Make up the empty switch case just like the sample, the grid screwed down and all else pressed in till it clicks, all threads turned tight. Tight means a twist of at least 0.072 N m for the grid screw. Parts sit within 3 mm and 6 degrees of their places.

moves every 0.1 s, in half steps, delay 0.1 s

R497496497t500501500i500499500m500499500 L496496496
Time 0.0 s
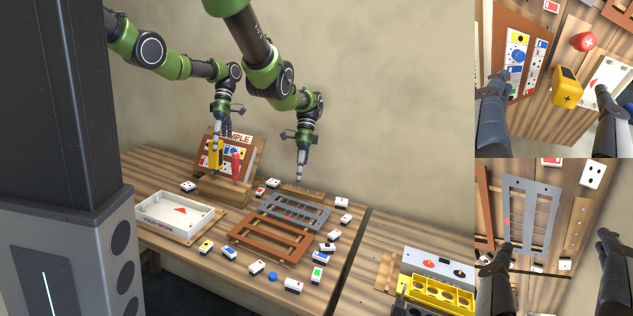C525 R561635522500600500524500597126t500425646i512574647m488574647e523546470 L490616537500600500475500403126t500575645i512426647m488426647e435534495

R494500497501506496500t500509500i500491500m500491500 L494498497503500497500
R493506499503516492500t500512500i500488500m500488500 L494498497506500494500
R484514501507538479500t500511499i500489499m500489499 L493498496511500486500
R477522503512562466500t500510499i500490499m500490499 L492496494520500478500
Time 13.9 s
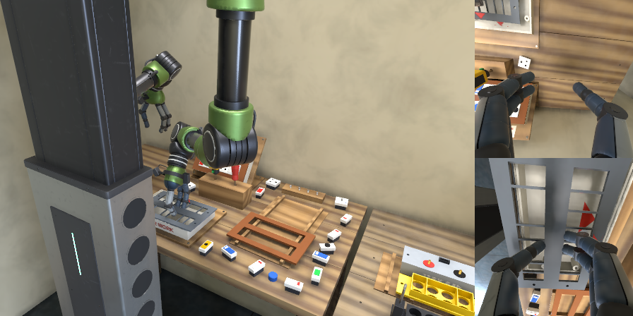C525 R457655482500600500535500594025t500479645i512522646m488519646e499573424 L429608547500600500413500549060t500539646i512462647m488462647e397573469

R480520537
R488518521
R496512507
R499508502
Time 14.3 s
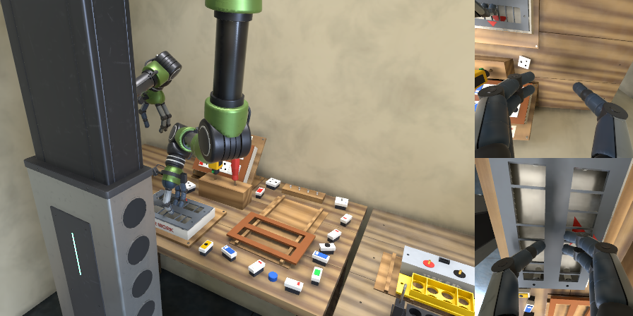C525 R454658488499600501534499594025t500479645i512522646m488519646e496573431 L428608548500600500413500549060t500539646i512462647m488462647e397573469

R499506502
R499504502
R498502503
R498502503
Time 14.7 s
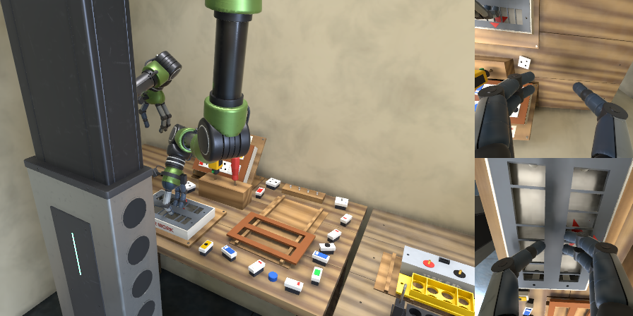C525 R454659489499600501535499594025t500479645i512522646m488519646e495573432 L428608547500600500413500549060t500539646i512462647m488462647e397573469

hold
R500500500
R499500497
R500500496
hold
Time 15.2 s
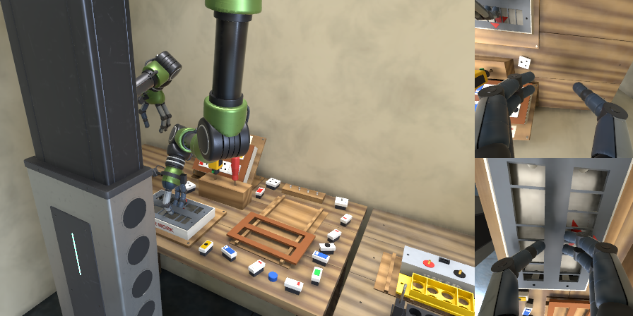C525 R454659489499600501535499594025t500479645i512522646m488519645e495573432 L429608547500600500413500549060t500539646i512462647m488462647e397573469

R500500496
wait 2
Rt500506498i500494498m500496499
R500498496t500500499i500499500m500499500
Rt500498500i500501500m500501500
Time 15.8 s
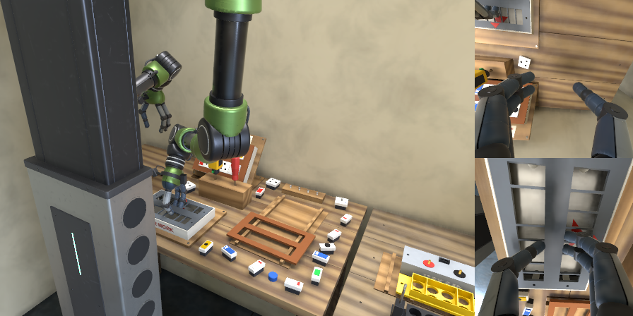C525 R454659489499600501535499594026t500479645i512523646m488519646e495573432 L428608547500600500413500549060t500539646i512462647m488462647e397573469

Rt500497500i500503500m500503500
R501496498t500497500i500504500m500504500
R501490498t500500501i500499500m500500501
R503470499500502500500t500504499i500495499m500497500
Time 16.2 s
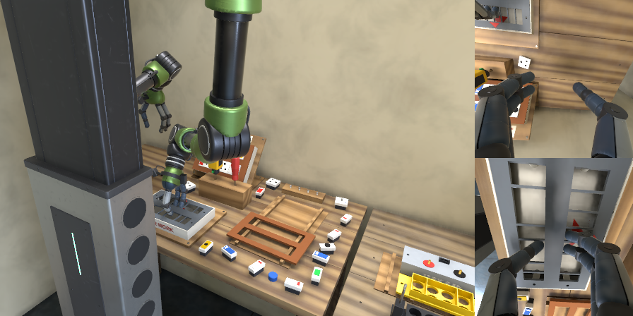C525 R454658489499600501534499594032t500475645i512526646m488522646e496573431 L428608547500600500413500549060t500539646i512462647m488462647e397573469

R512448503502508501500t500506499i500494499m500495499
R553434513504536500500i500495499
R600430519507568500500t500504499i500496499m500496499
R641438525508594498500t500505499i500496499m500496499
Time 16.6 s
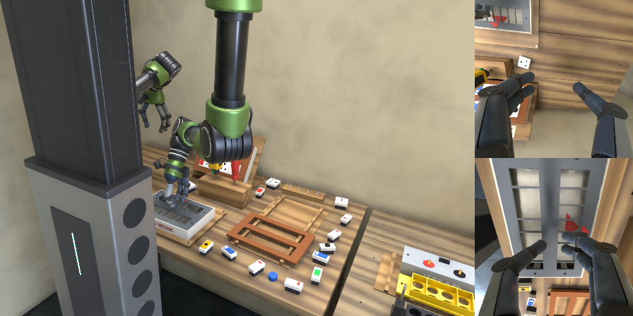C525 R458651490499600503543498590022t500481644i512520646m488518645e497573429 L428608548500600500413500549060t500539646i512462647m488462647e397573469

R638450521508592498500t500501501i500498501m500498501
R597468513504564498500t500500502
Ri500498502
Rt500502500i500498500m500499500
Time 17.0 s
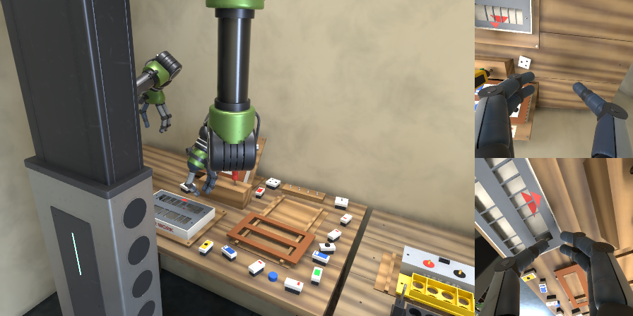C525 R477643494501600506577496564017t500482645i512518646m488516646e500573418 L429608547500600500413500549060t500539646i512462647m488462647e397573469

Rt500500501i500499500m500500501
Ri500499500
hold
hold
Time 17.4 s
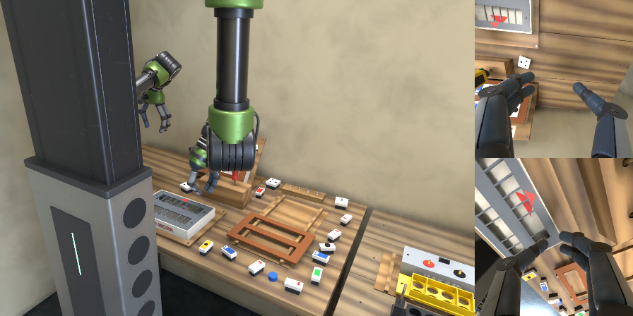C525 R478643494502600506579495562017t500482646i512516647m488516647e500573417 L428608548500600500413500549060t500539646i512462647m488462647e397573469

R510496499502506501500
R522494502503516502500
R557488510505540503500
R594482521510566503500
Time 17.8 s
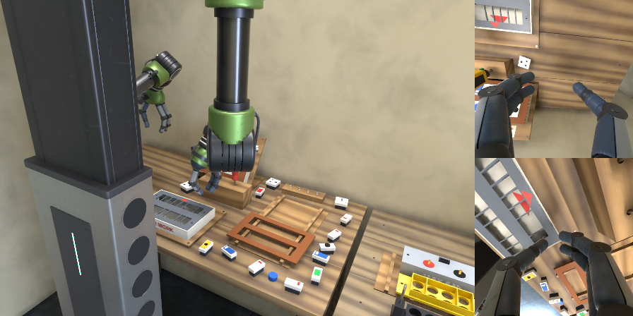C525 R480643494501600506581495558017t500482646i512516647m488516647e500573416 L429608547500600500413500549060t500539646i512462647m488462647e397573469

R633482530508588502500
R655484536508602502500
R668494541503608502500
R674502544501610503500
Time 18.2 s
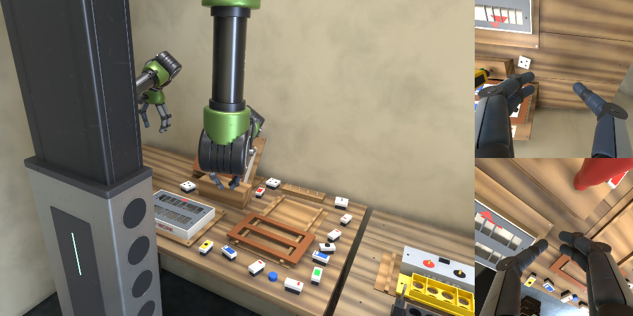C525 R500640499503600509599496516017t500482646i512516647m488516647e497573413 L429608547500600500413500549060t500539646i512462647m488462647e397573469

R675512545497612505500
R673522549496612507500
R673530553495612509500
R670536558495610509500
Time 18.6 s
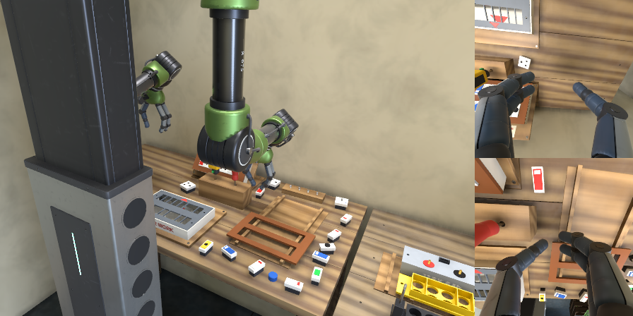C525 R527642507503600505590499457017t500482646i512516647m488516647e498573421 L429608547500600500413500549060t500539646i512462647m488462647e397573469

R667538564495604509500
R664538569494600506500
R662534575494592503500
R660532578493588500500
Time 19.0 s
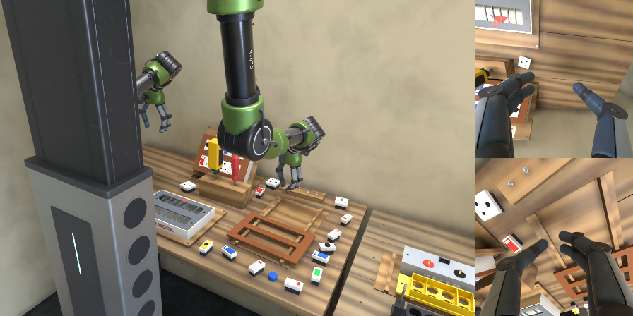C525 R553649517499600500554501416017t500482646i512516647m488516647e508572434 L429608547500600500413500549060t500539646i512462647m488462647e397573469

R646530575495578497500
R627530568496566495500
R592528549496546495500
R554522530498528496500
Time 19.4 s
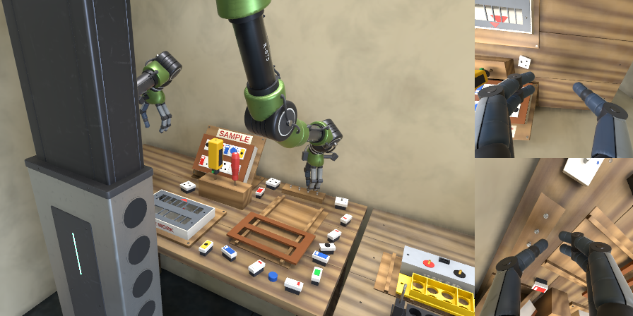C525 R575654528499600497515497401017t500482646i512516647m488516647e523566451 L429608547500600500413500549060t500539646i512462647m488462647e397573469

R523514511
R507508504
hold
R498500499501500498500
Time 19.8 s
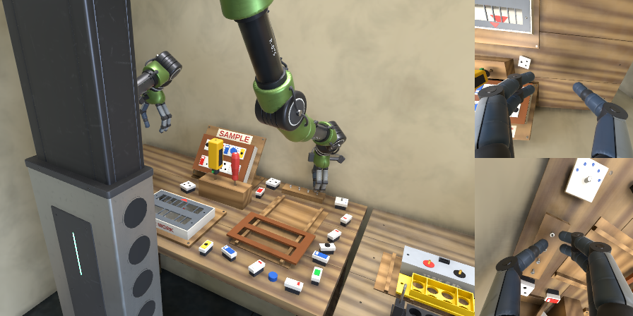C525 R580657531499600496507496400017t500482646i512516647m488516647e530562457 L429608547500600500413500549060t500539646i512462647m488462647e397573469

R498498499
hold
R498498499
hold
hold
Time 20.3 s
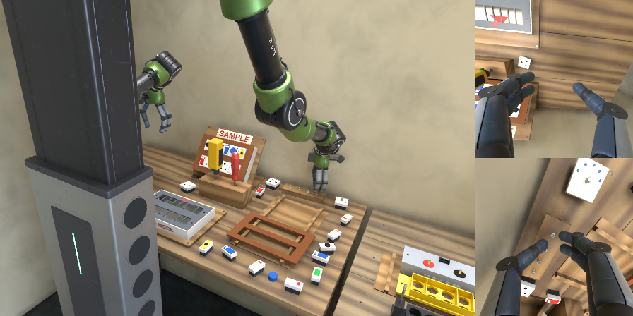C525 R580657531500600496507496400017t500482646i512516647m488516647e530562457 L429608547500600500413500549060t500539646i512462647m488462647e397573469

R498512499
R497526501
R497532501
R497528501
hold
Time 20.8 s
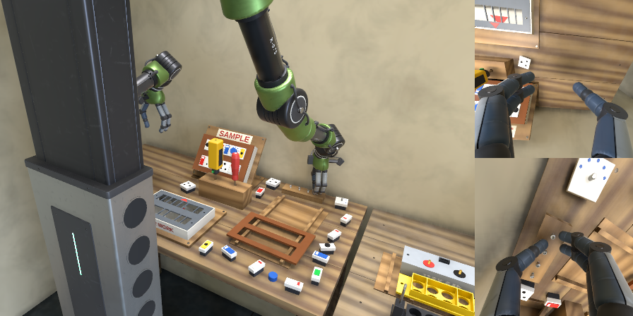C525 R580660531500600496507496400017t500482646i512516647m488516647e531560460 L429608547500600500413500549060t500539646i512462647m488462647e397573469

hold
Rt500499500
hold
hold
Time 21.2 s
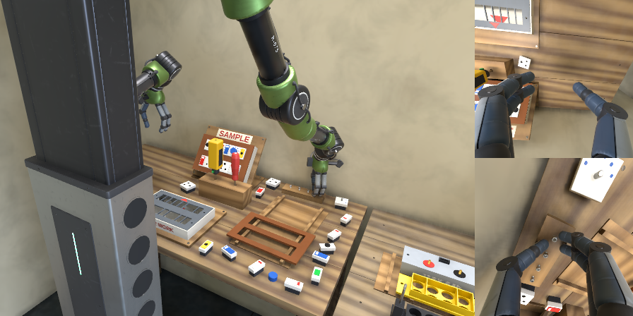C525 R580662531500600497507497400015t500483646i512516647m488516647e533559461 L428608547500600500413500549060t500539646i512462647m488462647e397573469

Rt500499500
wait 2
Rt500504501i500495500m500494500
R499500495
R499500495t500504501i500495500m500494500
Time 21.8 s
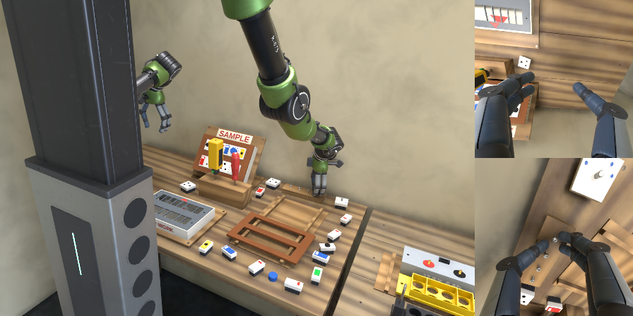C525 R580662531500600497507497400012t500485646i512514647m488513647e533559461 L429608547500600500413500549060t500539646i512462647m488462647e397573469

Rt500506500i500494500m500494500
Rt500506500i500495500m500494500
Rt500506499i500494499m500495499
Rt500502499i500498499m500498499
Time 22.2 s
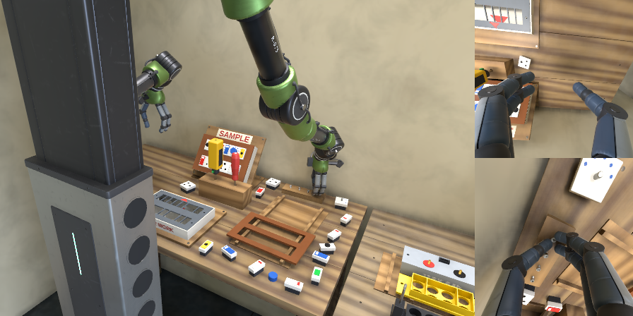C525 R580662531500600497507497400001t500490646i512509648m488506647e533559461 L429608547500600500413500549060t500539646i512462647m488462647e397573469

Rm500500499
hold
R498500496
hold
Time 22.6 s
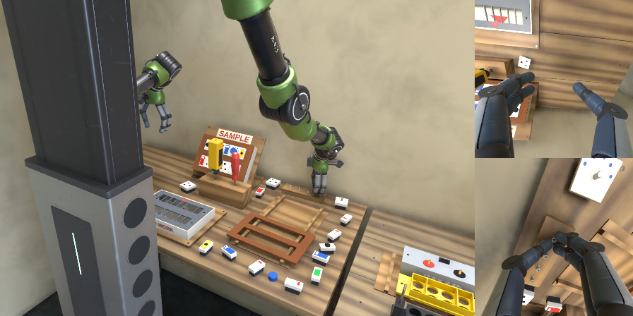C525 R580662531500600497507497400000t500490646i512510647m488505646e533559461 L429608547500600500413500549060t500539646i512462647m488462647e397573469

hold
hold
R498496496
R498490496
R497472498
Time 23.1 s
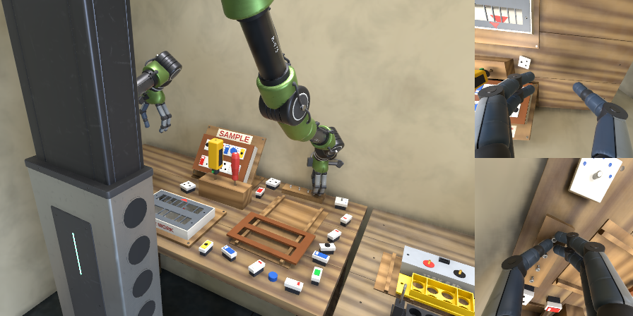C525 R580662531500600497507497400001t500490646i512510647m488506646e532559461 L429608547500600500413500549060t500539646i512462647m488462647e397573469

R489454496
R453446482500504500500
R411446462502506501500
R377454441502508501500
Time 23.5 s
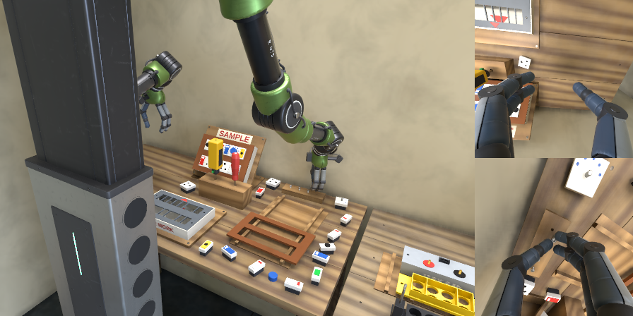C525 R577656530500600497506497400001t500490646i512510647m488506646e528563456 L429608547500600500413500549060t500539646i512462647m488462647e397573469

R358460430504506500500
R350470423
R348478422
R348484420503496499500
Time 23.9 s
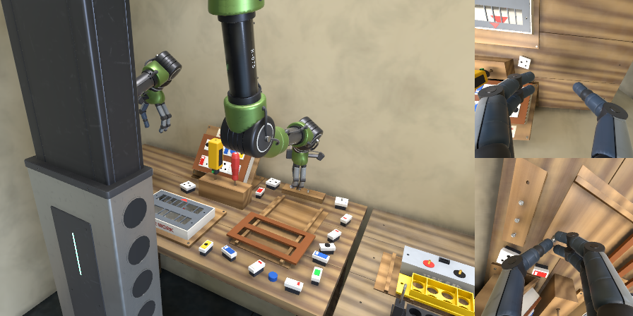C525 R556650520500600499503499400001t500490646i512510647m488506646e510572437 L428608547500600500413500549060t500539646i512462647m488462647e397573469

R348490420503492499500
R349494418501488498500
R349496418500484500500
R348498420500478500500
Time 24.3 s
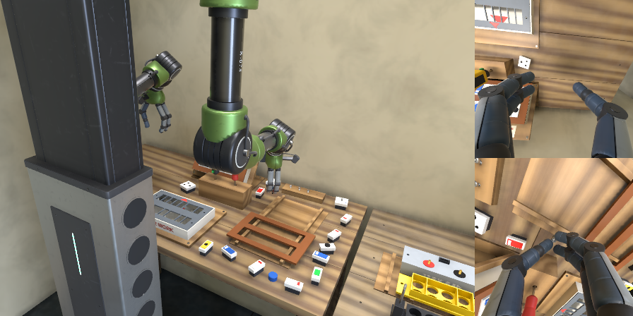C525 R532648508501600499507499400001t500490646i512510647m488506646e496573417 L429608547500600500413500549060t500539646i512462647m488462647e397573469

R347498421499474502500
R346498426499468502500
R345498432496464502500
R342500437496458502500
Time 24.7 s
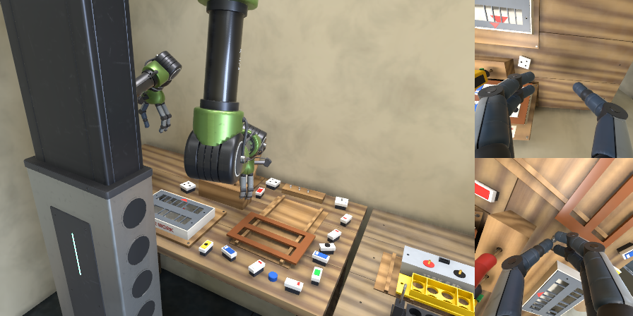C525 R508648496502600499521499402001t500490646i512510647m488506646e493570399 L428608547500600500413500549060t500539646i512462647m488462647e397573469

R344504441496454502500
R361514448496456502500
R386524456496462502500
R424526471
